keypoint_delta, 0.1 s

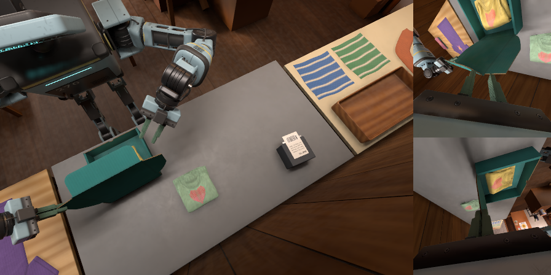R -442 692 6, 56 77 32, -49 0 87, 3. L -172 617 222, -49 62 -62, 86 45 -23, 29. Base. Camera 956, 2 94 34, 100 -2 0

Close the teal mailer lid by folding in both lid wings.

R500500500502500496497500504 L500493495512507504509518510 B500500500
